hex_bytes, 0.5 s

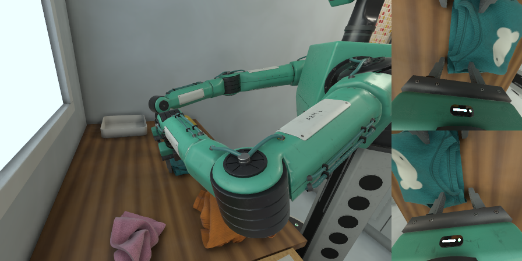R -74 423 705, 25 97 -7, -91 21 -36, 59. L -30 422 593, 14 96 22, 93 -21 30, 59. Base. Camera 1227, 3 41 91, 100 -8 0

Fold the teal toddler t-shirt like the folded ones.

80280084F8008008007687F87FC84D800800800762800800800
